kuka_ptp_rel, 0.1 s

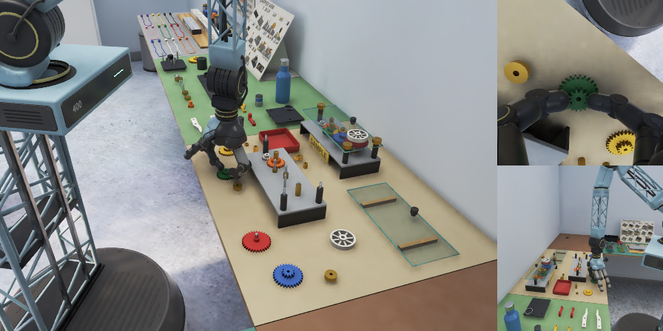R joints -17 47 5 135 -58 2 -71, 441 163 13, -5 2 -100, -86 50 5, 20, tips 0 -25 158, 30 123 158, 0 18 160, -30 124 158. Torso joints 559. Base. Camera 669 -787 666, -14 83 -54, 99 17 0

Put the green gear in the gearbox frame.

GRIP(4.7)
SET_thumb({thumb_x 0.0, thumb_y 1.8, thumb_z 0.5})
SET_index({index_x 0.0, index_y -1.2, index_z 1.1})
SET_middle({middle_x 0.0, middle_y -1.5, middle_z 0.4})
SET_ring({ring_x 0.0, ring_y -1.8, ring_z 1.9})
